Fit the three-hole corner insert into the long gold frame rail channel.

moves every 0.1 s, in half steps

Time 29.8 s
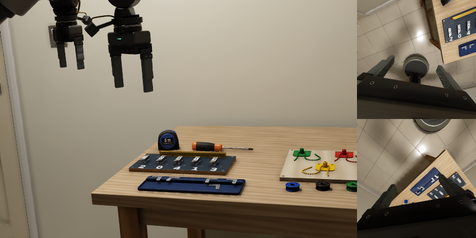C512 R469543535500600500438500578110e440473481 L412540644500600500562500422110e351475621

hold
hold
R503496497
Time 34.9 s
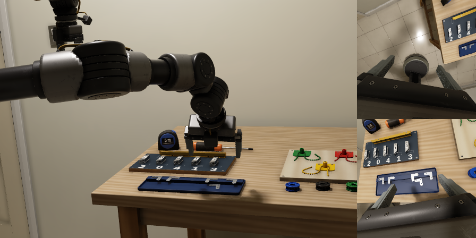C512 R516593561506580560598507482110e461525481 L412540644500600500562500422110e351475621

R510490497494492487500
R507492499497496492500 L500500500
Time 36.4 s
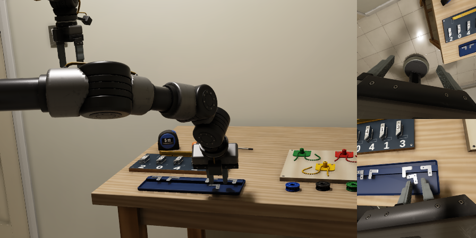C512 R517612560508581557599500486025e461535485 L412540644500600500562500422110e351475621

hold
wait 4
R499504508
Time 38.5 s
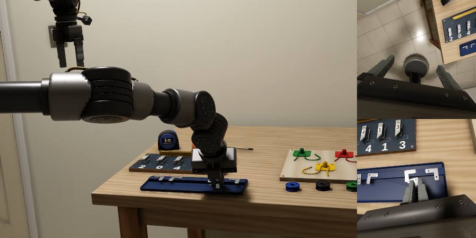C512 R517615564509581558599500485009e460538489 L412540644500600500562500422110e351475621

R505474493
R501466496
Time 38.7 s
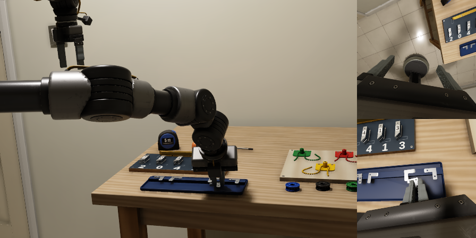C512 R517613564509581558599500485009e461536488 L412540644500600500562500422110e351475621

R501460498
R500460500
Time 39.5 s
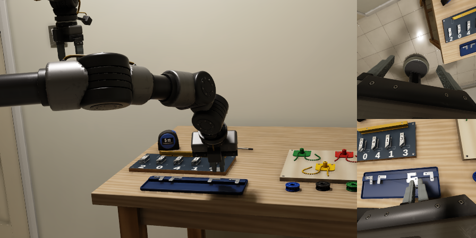C512 R518604563509581558599500485009e461531486 L412540644500600500562500422110e351475621

R481502510498494499500
R461502521497488501500
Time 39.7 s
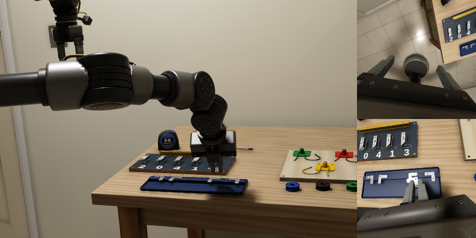C512 R517604564509581558599499486009e461531486 L412540644500600500562500422110e351475621

R433504538496480500500
R411504550496472500500
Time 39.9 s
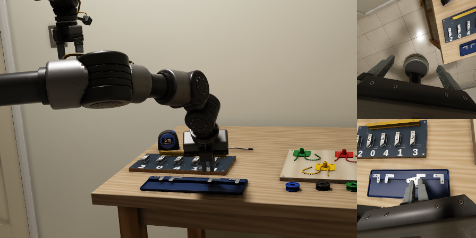C512 R509605568504582557600499494009e461530487 L412540644500600500562500422110e351475621

R394506559497466501500
R391506562497464501500
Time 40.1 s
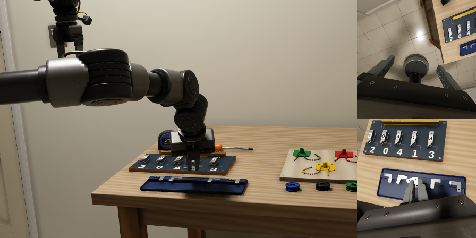C512 R499606574497583556600500506009e461529488 L412540644500600500562500422110e351475621

R389506561499464502500
R389506561500464500500
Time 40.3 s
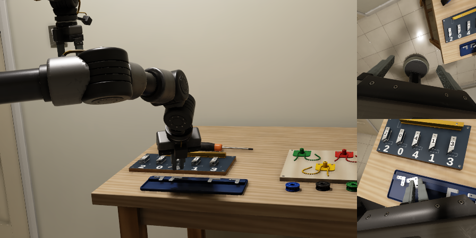C512 R488606580490583555598500518009e460529491 L412540644500600500562500422110e351475621

R387506560502464501500
R389506561504464501500
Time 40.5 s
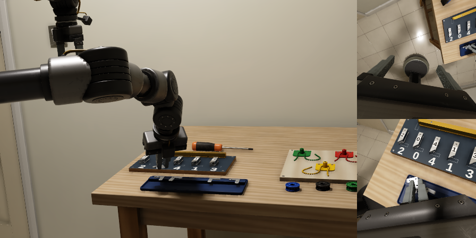C512 R480607585485583554596499527009e460529494 L412540644500600500562500422110e351475621

R398508556503466503500
R411516548503470503500
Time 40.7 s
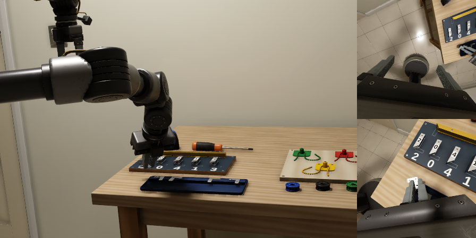C512 R467608592477582552591500541009e459529499 L412540644500600500562500422110e351475621

R442532531504480501500
R472546515
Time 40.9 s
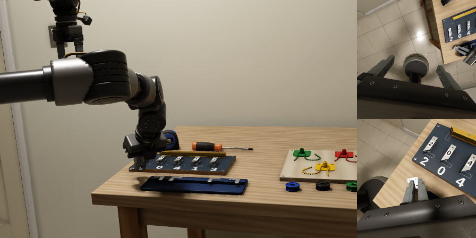C512 R462611595473581551589500546009e459531502 L412540644500600500562500422110e351475621

R495542502
R500530500
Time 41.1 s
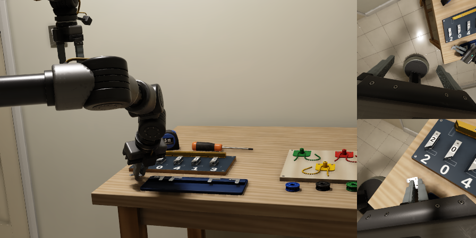C512 R462615595473581552589500546009e458534503 L412540644500600500562500422110e351475621

R500514500
hold
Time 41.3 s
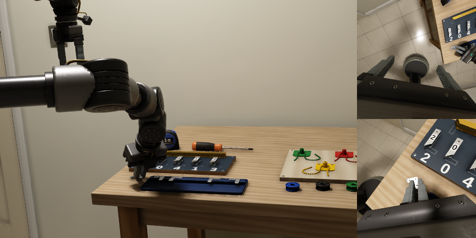C512 R462616595473581552589500546009e458535503 L412540644500600500562500422110e351475621

hold
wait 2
R500502500500500500515
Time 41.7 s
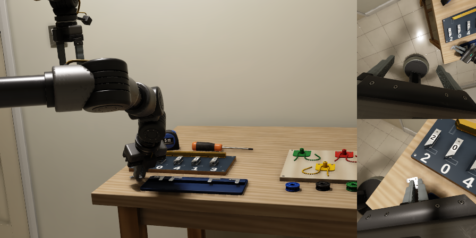C512 R462616595473581552589500546009e458535503 L412540644500600500562500422110e351475621

hold
hold
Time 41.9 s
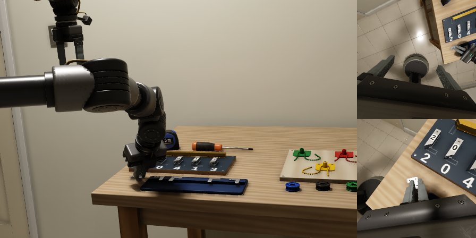C512 R462616595473581552589500546014e458535503 L412540644500600500562500422110e351475621

hold
hold
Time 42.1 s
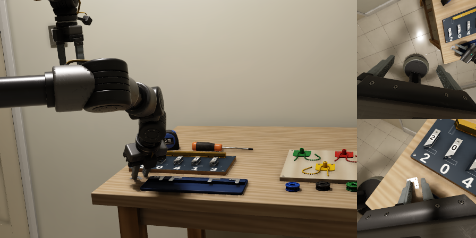C512 R462616595473581552589500546024e458535503 L412540644500600500562500422110e351475621

hold
R498496499
R498482499
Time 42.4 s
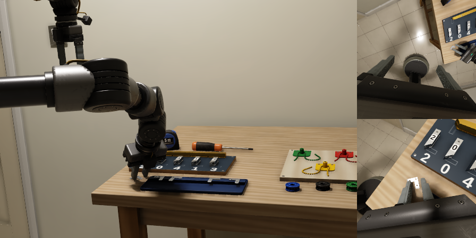C512 R462616595473581552589500546024e458535503 L412540644500600500562500422110e351475621

R500468500
R500462500
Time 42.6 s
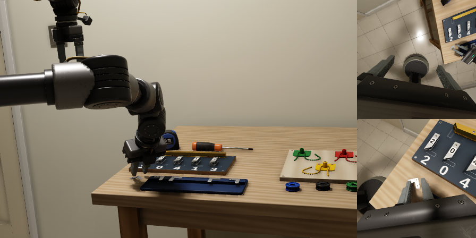C512 R462613595473581552589500546024e458533503 L412540644500600500562500422110e351475621

R500470500
hold
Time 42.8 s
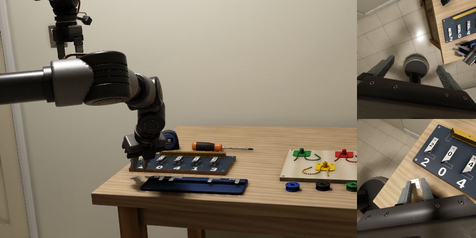C512 R462610595473581552589500546024e459531502 L412540644500600500562500422110e351475621

R500496500
hold
hold
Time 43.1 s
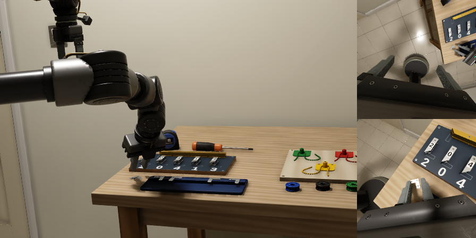C512 R462610595473581552589500546024e459531502 L412540644500600500562500422110e351475621

R498500499494510500500
R496502500488524502500
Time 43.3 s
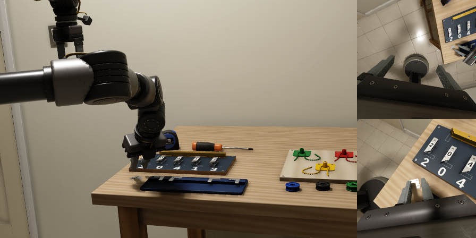C512 R462610595474582551590500544024e459531502 L412540644500600500562500422110e351475621

R491502501481542503500
R491504501477558504500
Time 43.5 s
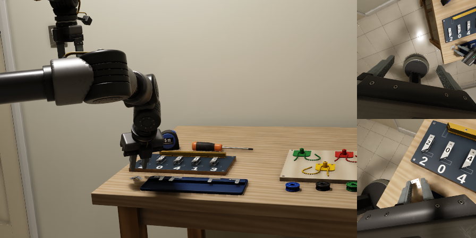C512 R462610595478583550593503537024e458530503 L412540644500600500562500422110e351475621

R489504500476568501500
R489504500477576499500e492484529
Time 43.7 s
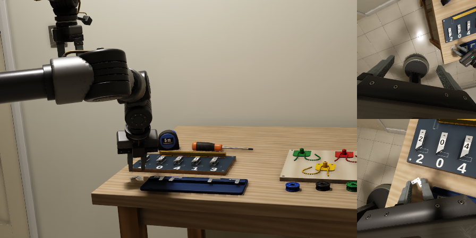C512 R461610595487587547598506516024e458530504 L412540644500600500562500422110e351475621

R489504500482578497500e489488537
R488502502486580497500e486490546 Le500500500
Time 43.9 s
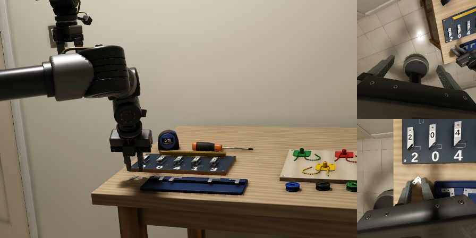C512 R459611595502591541598505483024e457528508 L412540644500600500562500422110e351475622

R489504500491580494500e483498547
R489502500497580492500e479498556
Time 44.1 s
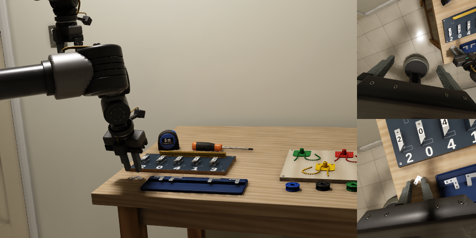C512 R458611595514592536590503457024e456528512 L412540644500600500562500422110e351476621

R489500500502576490500
R489500500504570489500
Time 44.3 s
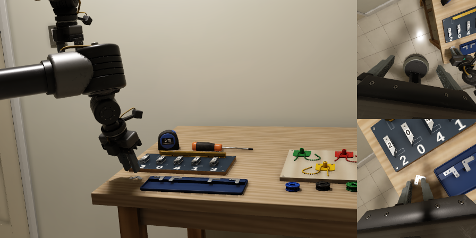C512 R458611595523592532580501440024e454528518 L412540644500600500562500422110e351475621

R491502501506558490500
R494500500506548491500e474490548
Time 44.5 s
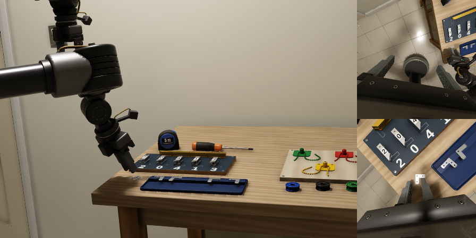C512 R457611595535590527562499421024e451529523 L412540644500600500562500422110e351475622

R494500500505534493500
R496498500504524495500e482480529
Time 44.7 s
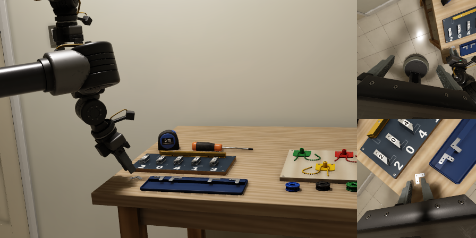C512 R456611595540589523551500414024e449527527 L412540644500600500562500422110e351475621

hold
hold
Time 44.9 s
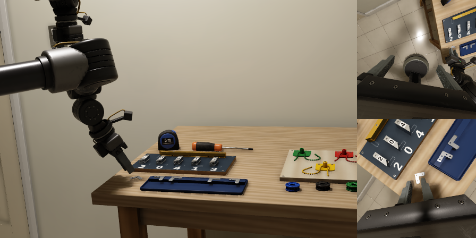C512 R456611595542588522547500412024e448526529 L412540644500600500562500422110e351475621

hold
R501500498500500500500
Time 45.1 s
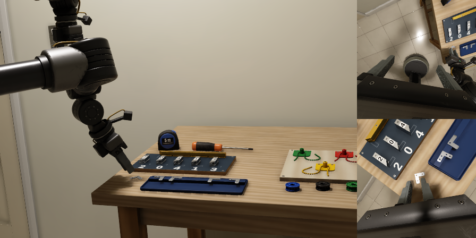C512 R456611595542588522546500411024e448526529 L412540644500600500562500422110e351475622

hold
R500500500
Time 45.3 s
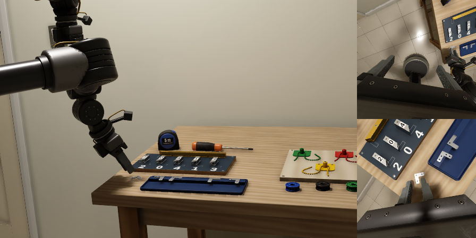C512 R456611595542588522546500411024e448526529 L412540644500600500562500422110e351475622

hold
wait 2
R504510501
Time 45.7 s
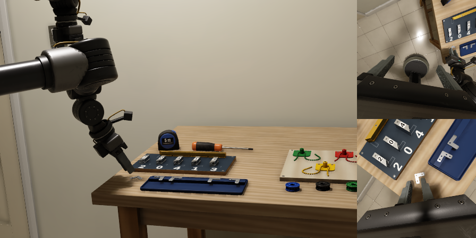C512 R456611595542588522546500411024e448526529 L412540644500600500562500422110e351475622

R509518504
R511524504
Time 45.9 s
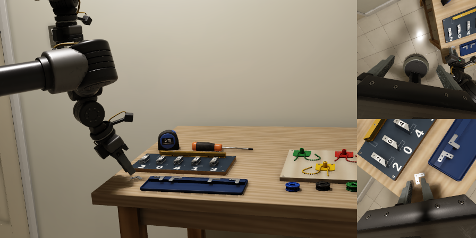C512 R457613595542588522546500411024e448527529 L412540644500600500562500422110e351475622

R511522504
R507518503
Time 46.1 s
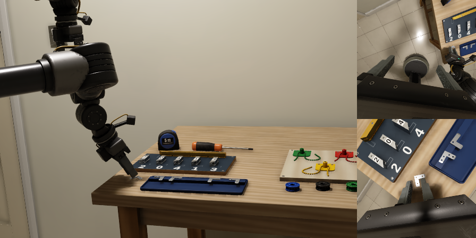C512 R458615596542588522546500411024e448529529 L412540644500600500562500422110e351475622

R506512502
R504506501
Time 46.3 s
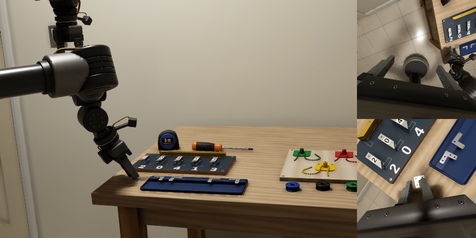C512 R458617596542588522546500411024e448530529 L412540644500600500562500422110e351475622

hold
hold
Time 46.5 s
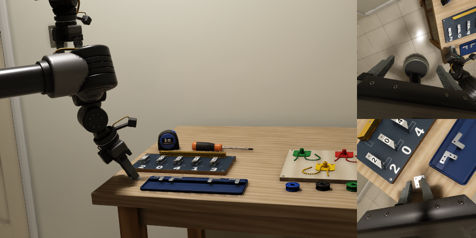C512 R458617596542588522546500411024e448530529 L412540644500600500562500422110e351475622

hold
R502504501500500500476
hold
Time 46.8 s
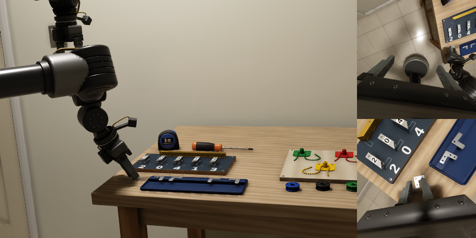C512 R458617596542588522546500411023e448530529 L412540644500600500562500422110e351475622

hold
hold
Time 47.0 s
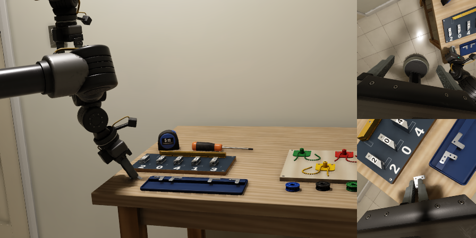C512 R458617596542588522546500411009e448530529 L412540644500600500562500422110e351475622

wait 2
R502496501
R502484501
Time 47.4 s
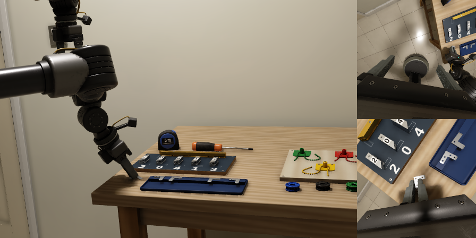C512 R458617596542588522546500411009e448530529 L412540644500600500562500422110e351475622

R502466501
R500454500
